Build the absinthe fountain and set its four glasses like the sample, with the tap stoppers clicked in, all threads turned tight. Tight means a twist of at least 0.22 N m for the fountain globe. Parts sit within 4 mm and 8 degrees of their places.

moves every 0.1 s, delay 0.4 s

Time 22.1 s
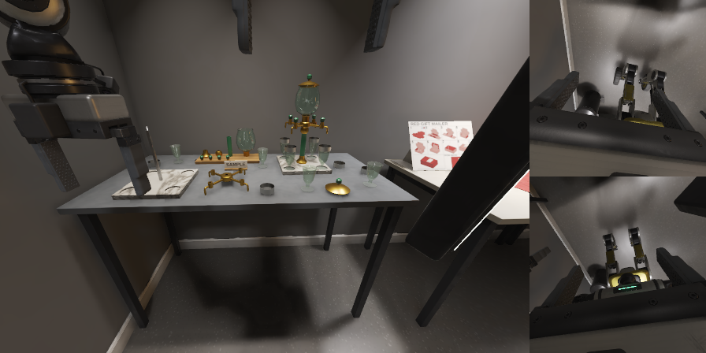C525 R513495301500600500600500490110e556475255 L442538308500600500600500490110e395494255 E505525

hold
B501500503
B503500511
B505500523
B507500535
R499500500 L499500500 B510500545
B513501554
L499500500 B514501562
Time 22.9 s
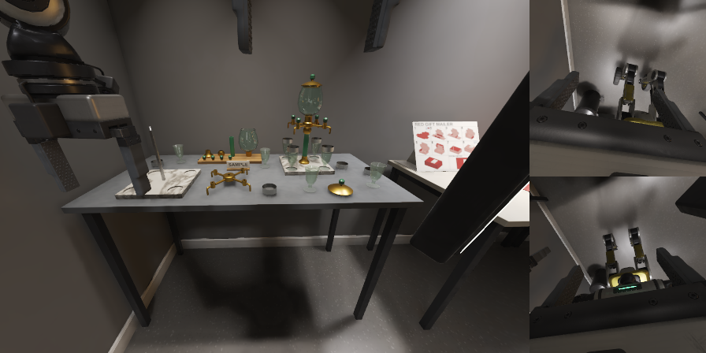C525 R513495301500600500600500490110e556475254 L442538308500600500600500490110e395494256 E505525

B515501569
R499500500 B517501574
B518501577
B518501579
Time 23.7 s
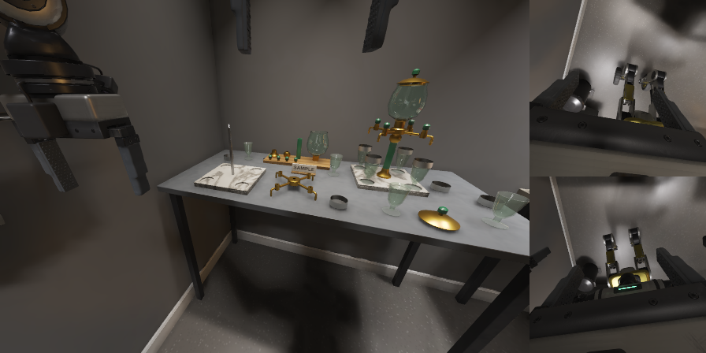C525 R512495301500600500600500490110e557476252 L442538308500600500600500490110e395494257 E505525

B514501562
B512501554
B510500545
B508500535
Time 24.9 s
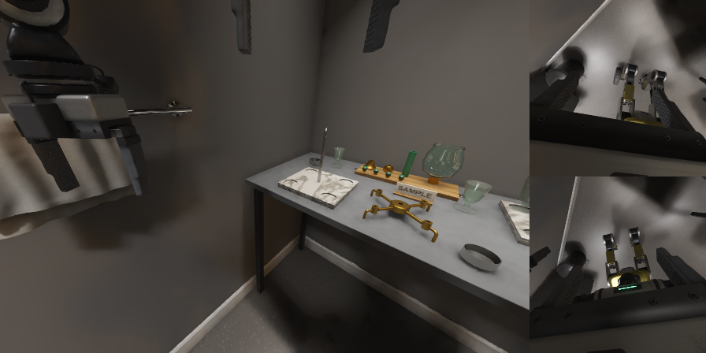C525 R512495301500600500600500490110e556475255 L442538308500600500600500490110e395494255 E505525

R500498500 L500498500
R500494500e500494500 L500494500e500494500
R500488500e501487500 L500488500e500487500
R500482500e501481500 L500482500e500481500
R500477500e498479500 L500477500e500479500
R500474500e494478498 L500474500e501477500
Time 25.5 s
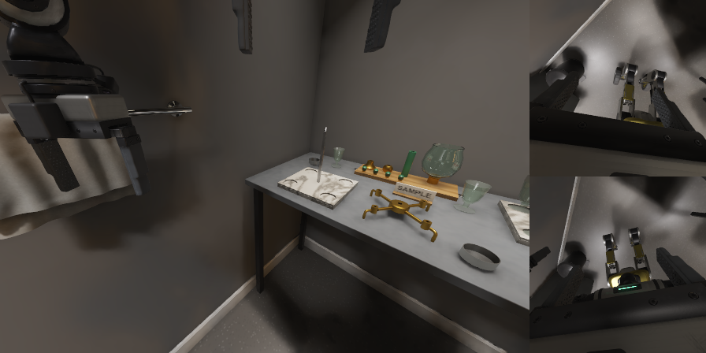C525 R513495301500600500600500490110e556475255 L442538308500600500600500491110e395494255 E505525

R500475500e493477496 L500475500e501478500
R500478500e497478497 L500477500e501478500
R500479500e499479499 L500479500e500479500
R500479500e499479499 L500480500e500479500
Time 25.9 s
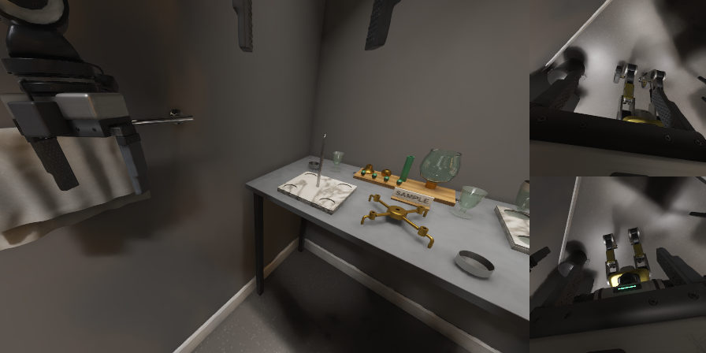C525 R513495301500600500600500490110e556476255 L442537309500600501600500490110e395493255 E505525

R500480500e502480502 L500481500e499480500
R500480500e503480502 L500480500e500479500
R500480500e502479501 L500479500e500479500
R500478500e498478498 L500478500e500478500
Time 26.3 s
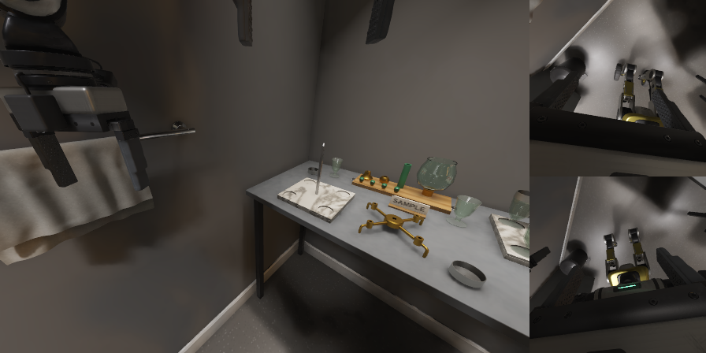C525 R513494301500600500600500490110e554475254 L442536309500600500600500490110e395493255 E505525

R500479500e500479499 L500479500e500479500
R500479500e500479500 L500479500e500479500
R500479500e500479500 L500479500e500479500
R500479500e500479500 L500479500e500479500
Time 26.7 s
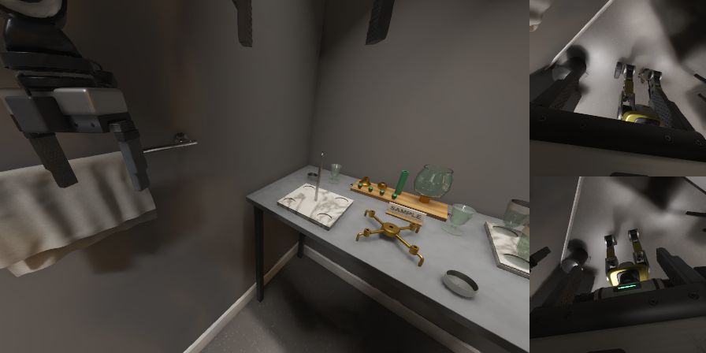C525 R513494301500600500600500490110e554475254 L442536309500600500600500490110e395493255 E505525

R500480500e503480502 L500481500e500480500
R500484500e507480504 L500485500e498481500
R500490500e507484502 L500490500e498486500
hold
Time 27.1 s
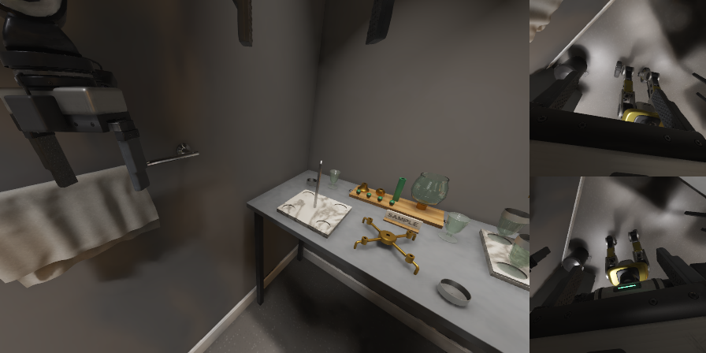C525 R513494301500600500600500490110e554475254 L442536309500600500600500490110e395493255 E505525

hold
hold
hold
hold
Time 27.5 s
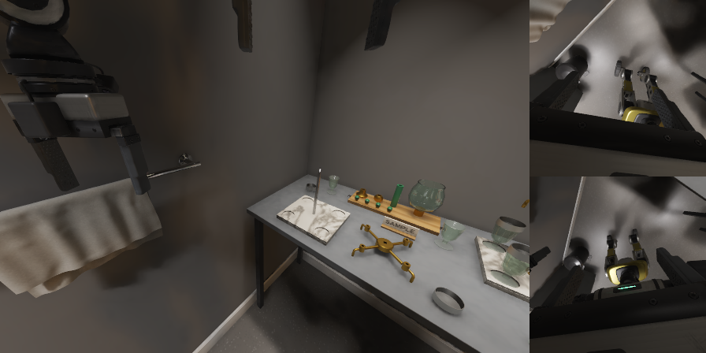C525 R513495301500600500600500490110e556476255 L442538308500600500600500490110e395494255 E505525

hold
L498499500
L496499500501498500500
L494499500501497500500
L491499500502497499500e496501492
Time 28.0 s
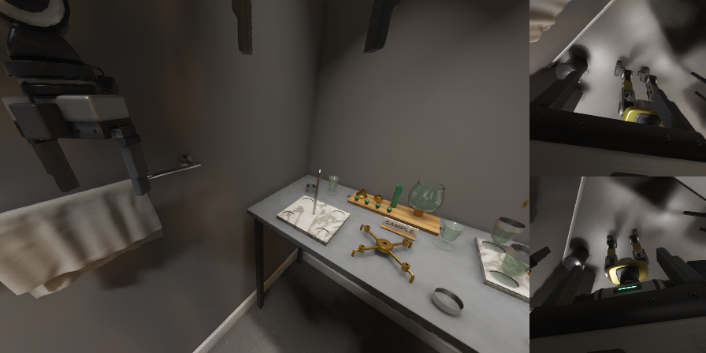C525 R513496301500600500600500490110e556475255 L442538308500600500600500490110e395494255 E505525

L488498500502496499500e495501489
L486498499503495499500e494503488
L484499498503494499500e492505487
L483499498503493498500e491506485
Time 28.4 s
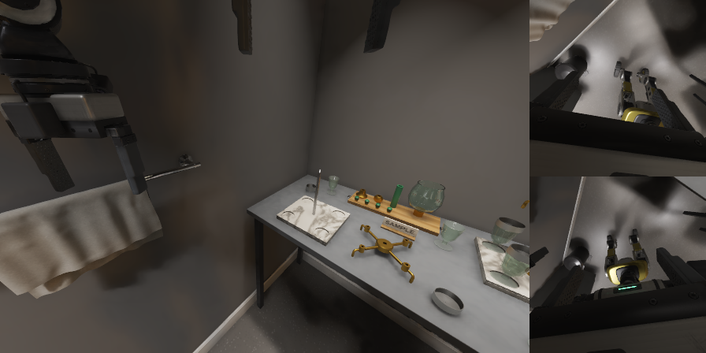C525 R513496301500600500600500490110e556475255 L440538308500600502600500493110e394494254 E505525

L481499498503492498500e491507484
L480500497503492498500e490509483
L480502497504492497500e489511483
L480503496504492496500e488513482
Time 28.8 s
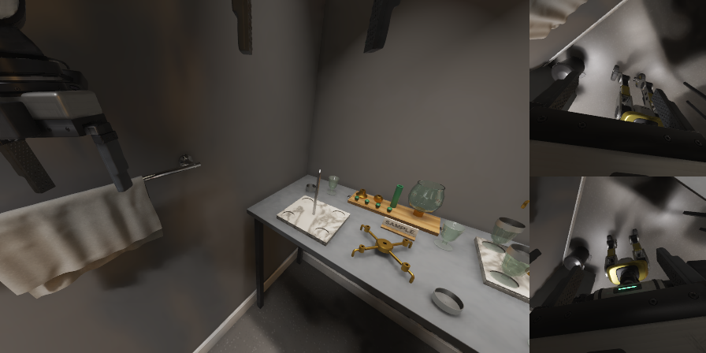C525 R513496301500600500600500490110e556476255 L434537308502600506600498501110e391496249 E505525

L479504496504492496500e488516483
L480506496503492495500e489517484
L482508497503492494500e489519485
L484509497503493494500e489521486
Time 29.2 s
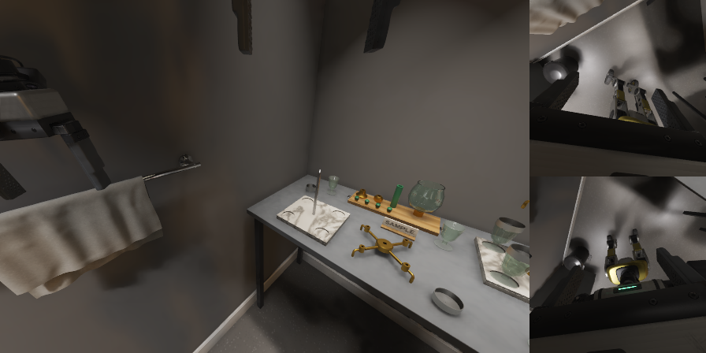C525 R513496301500600500600500490110e556476255 L426538307506599512599493513110e386500242 E505525

L487511498503494494500e489523489
L490513499503494493500e489525491
L493514500503495493500e490526494
L497515502503497493500e491527497
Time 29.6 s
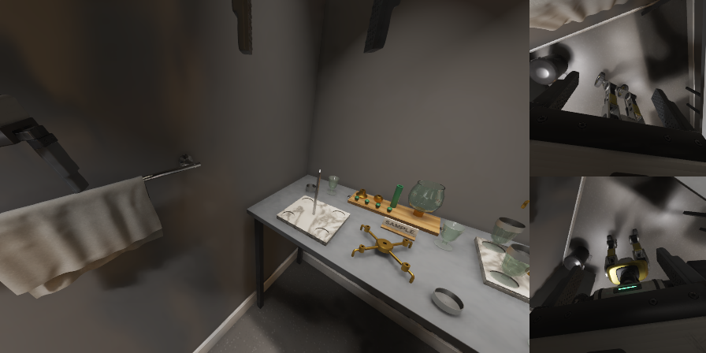C525 R513495301500600500600500490110e556475255 L417540306513598518596483524110e381507235 E505525

L501515503502498493500e492527501
L505515505502500494500e493526505
L509514507502501494500e494525508
L514513508502502495500e495524511
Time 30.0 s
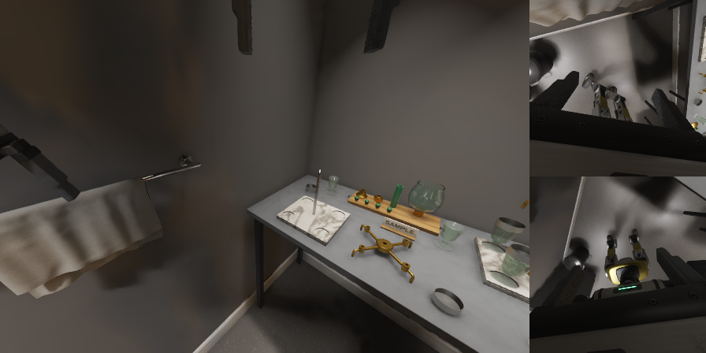C525 R513496301500600500600500490110e556475255 L414546305521595524591472530110e376518231 E505525

L517511509503503496500e496523514
L520510510503504496500e498519517
L522508510503505497500e498516520
L524506509502505499500e501513522
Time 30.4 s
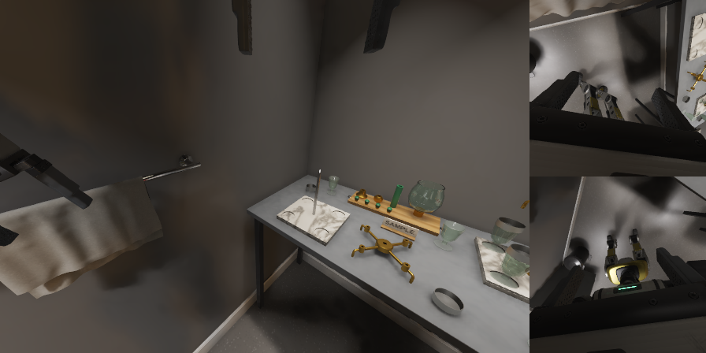C525 R513496301500600500600500490110e556476255 L416552308530592526588463529110e373530232 E505525

L526503509503506500500
L526503509503506501500
Re501500500 L526501509504506502500e504502522
L526499507504507503500e505497521
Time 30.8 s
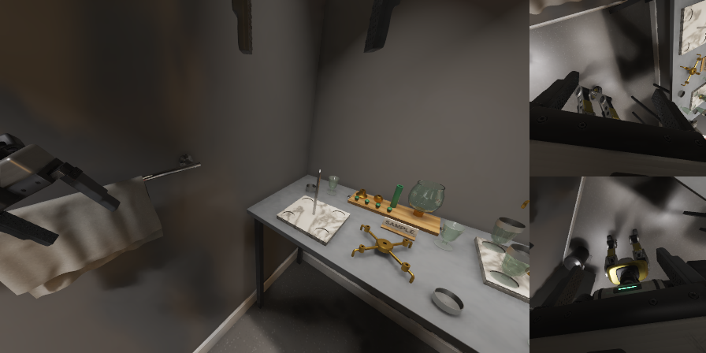C525 R513495301500600500600500490110e556475255 L425556312536589528588457522110e372538239 E505525

L527497507505507504500e506492521
L525497506505507505500e507490520
L521497504505506506500e506489517
L518496503505505507500e507485516
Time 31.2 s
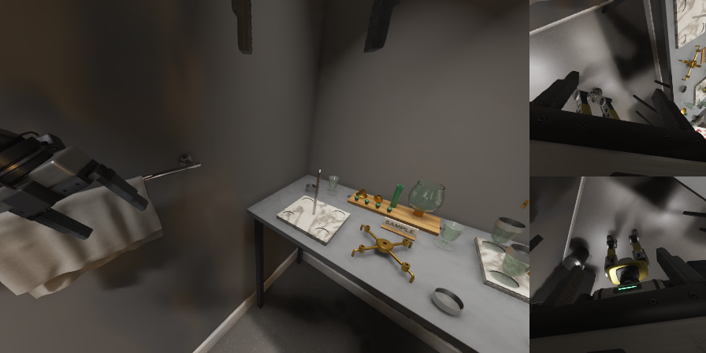C525 R513496301500600500600500490110e556476255 L436557315537588529590458512110e374541249 E505525

L516496503505504507500e507484514
L514497503505503507500e507484512
L511497503505503508500e507483510
L509496502505503508500e507480507
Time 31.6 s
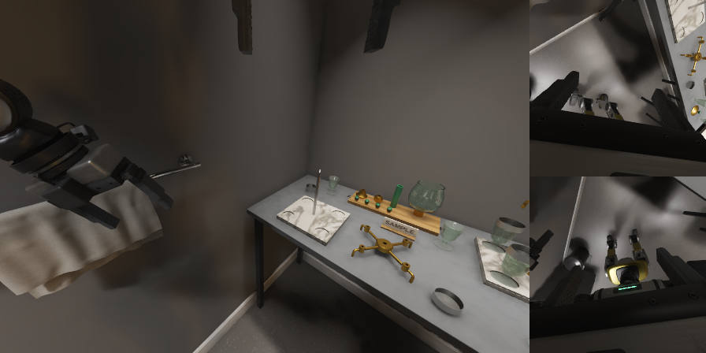C525 R513495301500600500600500490110e556475255 L446556317532589532594466500110e376537258 E505525

L507496502505502508500e506481505
L505496502505501507500e506483504
L503496502505501507500e506484502
L501496501504501506500e505485500
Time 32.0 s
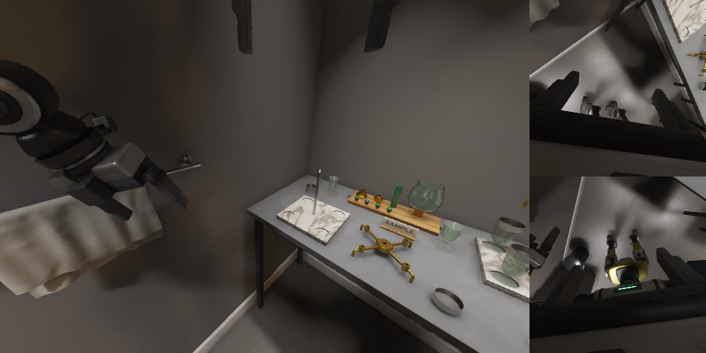C525 R513495301500600500600500490110e556475255 L452554319524590537597477493110e379530264 E505525

L500496501504500506500e505486500
L500497501503499505500e504487499
L499497501503500505500
L499497502503500504500e503490498
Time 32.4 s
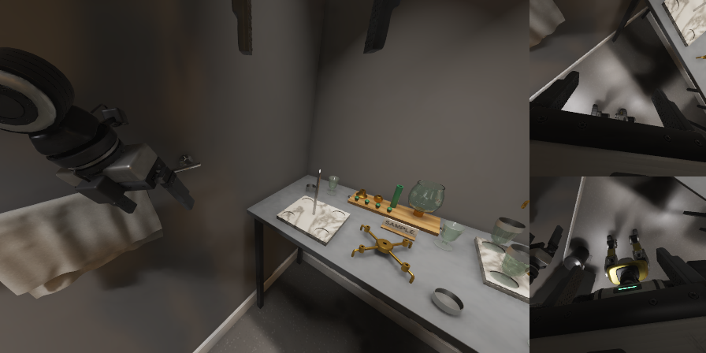C525 R513496301500600500600500490110e556475255 L454553319515589543599488490110e382522265 E505525

L499498501502500503500
L499498500501499503500
L499499500501499502500
Le501497498
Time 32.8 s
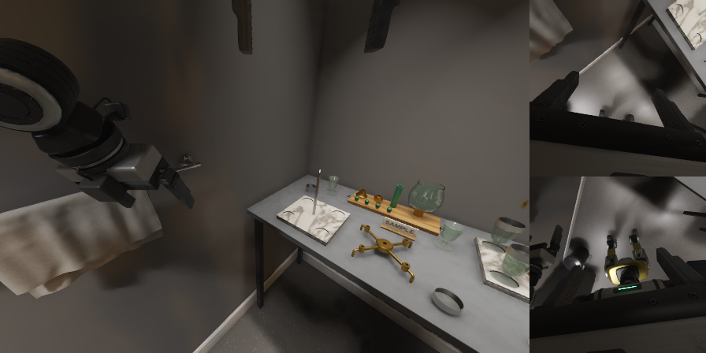C525 R513495301500600500600500490110e556476255 L453551320508587548599496490110e384517265 E505525

hold
hold
hold
L500484508503498500500
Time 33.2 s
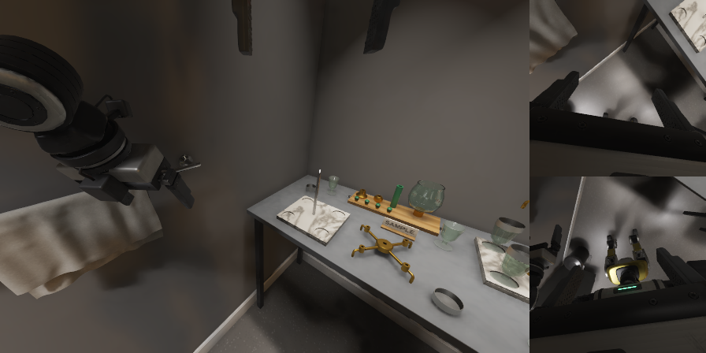C525 R513496301500600500600500490110e556475255 L453551320504587550600500491110e385515265 E505525

L500467516505495500500
L501456520507492500500
L501454522508491500500e516476504
L501452523508491500500e518475503
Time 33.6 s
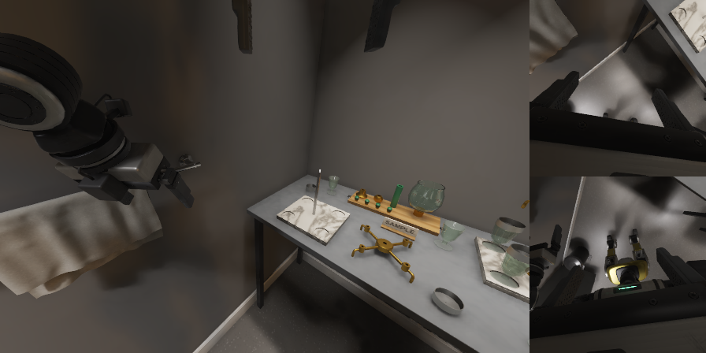C525 R513495301500600500600500490110e556476255 L453550320504586550600500491110e385514264 E505525

L500451523508491500500e520476504
L501451523508491501500e521477504
L501453522508492501500e522478504
L500459519507493501500
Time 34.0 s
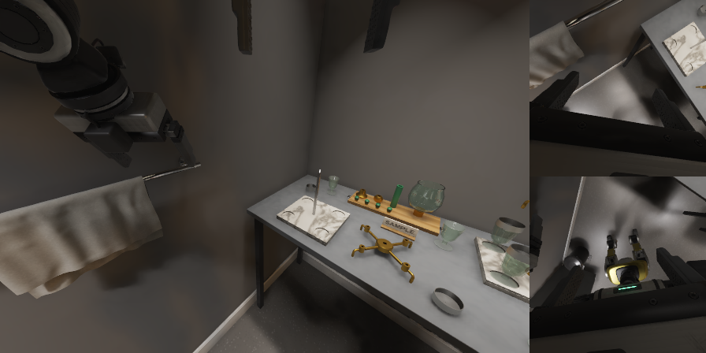C525 R512496301500600500600500490110e556476255 L453532329498581559600500503110e390506266 E505525

L500467515506494501500
L500482508504496501500
L500494503
hold
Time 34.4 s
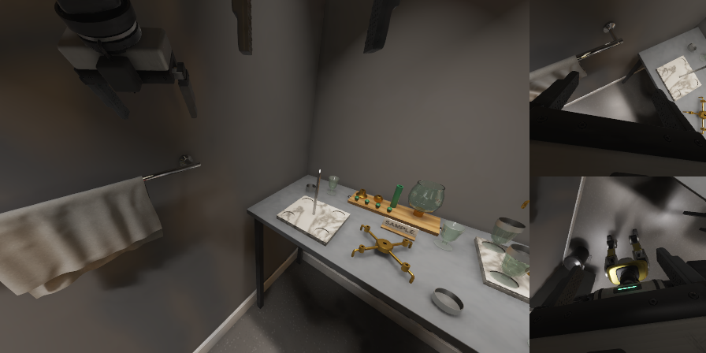C525 R513496301500600500600500490110e556476255 L454511339490574567599500515110e399496268 E505525

hold
hold
B503500495
B508500488
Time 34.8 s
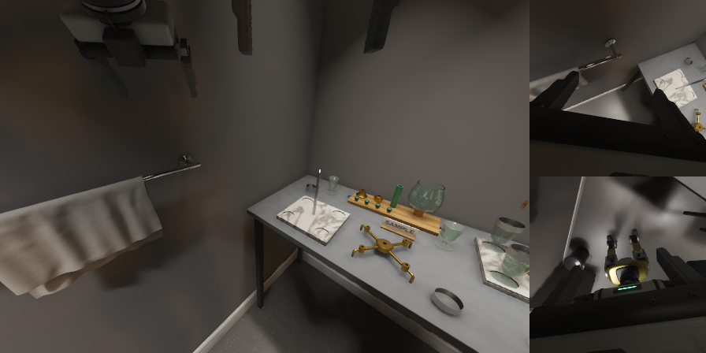C525 R513496301500600500600500490110e556476255 L454504342486571569598500520110e404493269 E505525

B513500478
B519499470
R501500501 B524499461
L502500501 B530499454
B534499446
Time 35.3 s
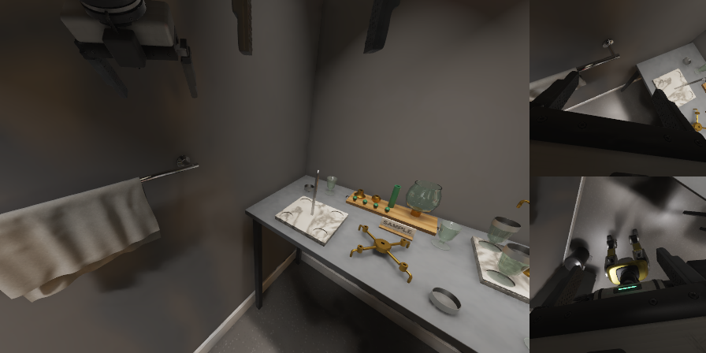C525 R513496301500600501600500490110e557476255 L454504342486570570598500520110e404493269 E505525

B538498439
B541497433
R502500500 B545497429
B547497425
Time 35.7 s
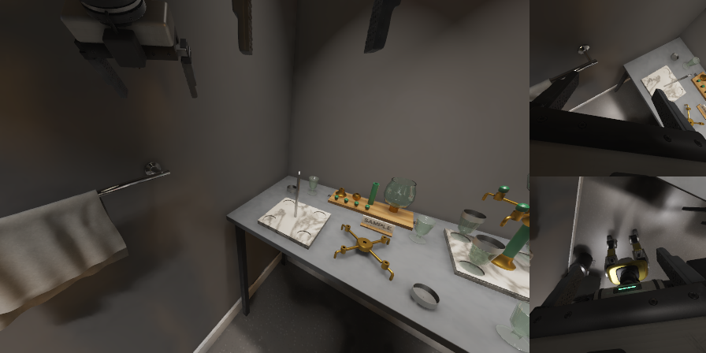C525 R513495301500600500600500490110e556476255 L454504342486571569598500520110e404493269 E505525

L501500501500501500500 B549496421
B551496418
L502500500 B552496417
B552496417
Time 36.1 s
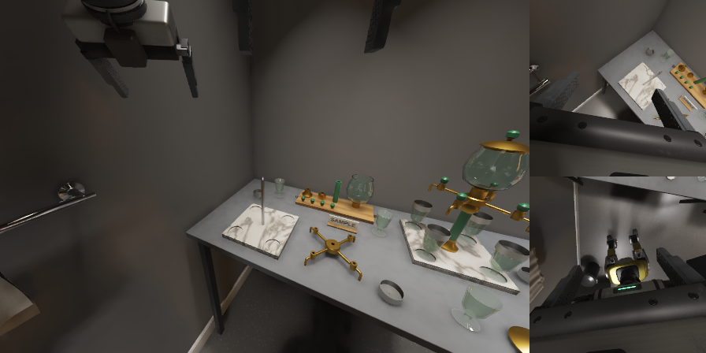C525 R513495301500600500600500490110e557476255 L454504342486571569598500520110e404493269 E505525

B551496418
B551496419
B549496421
B547497425
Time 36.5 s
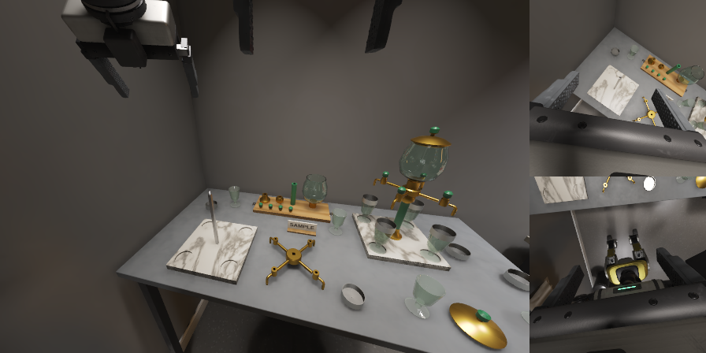C525 R513496301500600500600500490110e557475255 L454504342487571569598500519110e404493269 E505525

B544497430
B541498435
B537498441
B532498447
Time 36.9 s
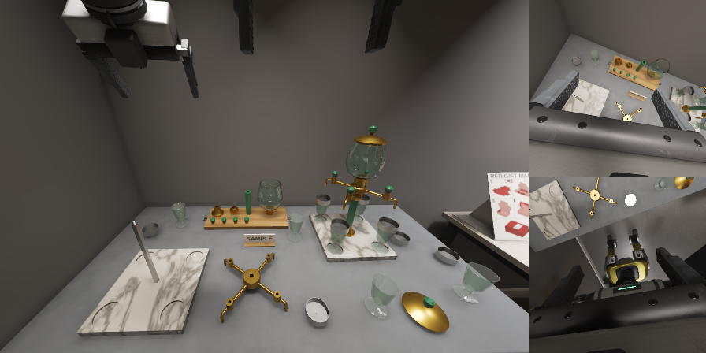C525 R513496301500600500600500490110e557475255 L454505342487571569598500519110e404493269 E505525

L499499499 B528499455
L499499498 B523499463
R499500499 B518500471
B512500480
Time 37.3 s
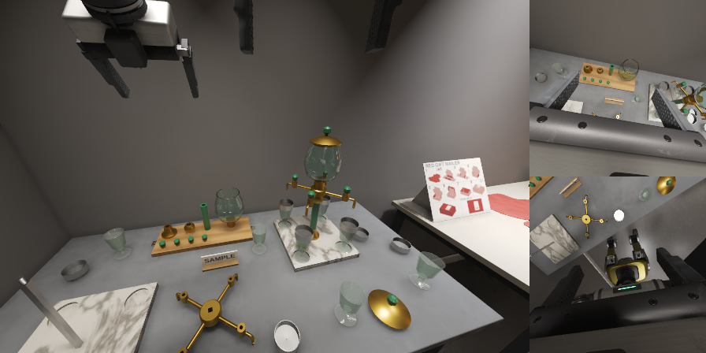C525 R513496301500600500600500490110e557475255 L454505342486571569598500519110e404493269 E505525

R499500499 B507500489
L499499498500499500500
hold
L499500499
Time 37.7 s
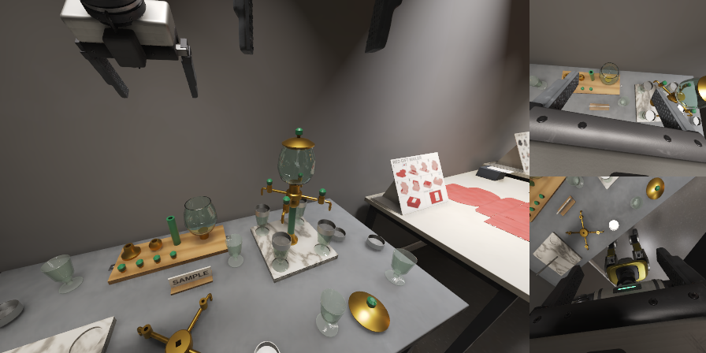C525 R513496301500600500600500490110e557475255 L454505342486571569598500519110e404493269 E505525

hold
hold
hold
hold
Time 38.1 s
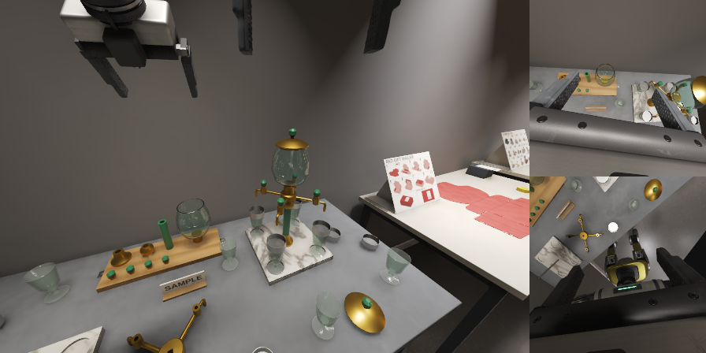C525 R513496301500600500600500490110e556476255 L454504342486571569598500520110e404493269 E505525

B500500502
B500500507
B499500514
B499500523
L499500499 B499500531
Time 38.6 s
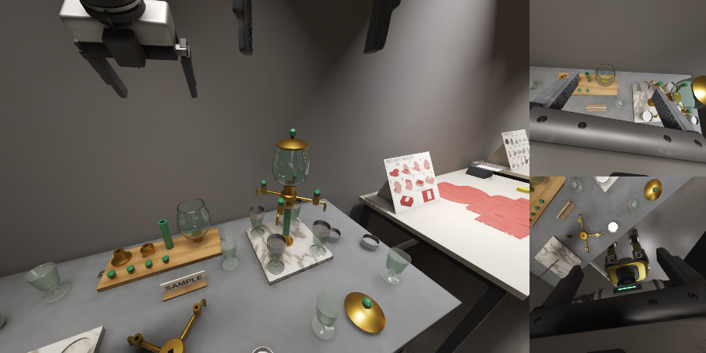C525 R513496301500600500600500490110e556476255 L454505342486571569598500520110e404493269 E505525

R499500500 B499500539
L499500500 B499500546
B499500553
B498500559
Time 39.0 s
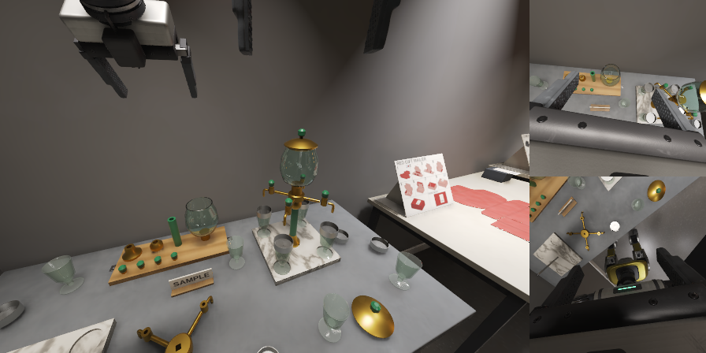C525 R513496301500600500600500490110e557476254 L454505342486571569598500520110e405493270 E505525

B498500565
L499500499 B498500570
R499500500 B498500574
B497500577
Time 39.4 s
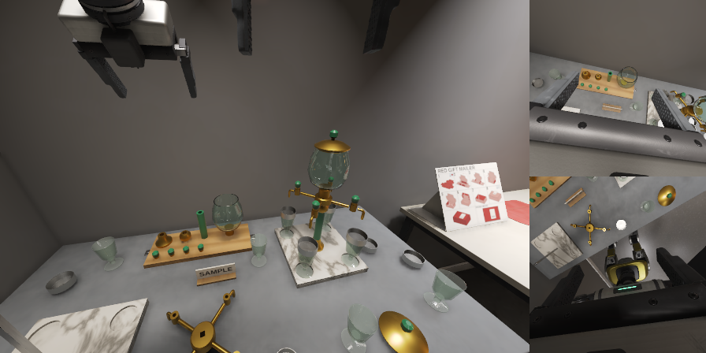C525 R512496301500600500600500490110e557476254 L453505341486571569598500520110e405493271 E505525

B497500580
B497499583
B498499584
B498500584
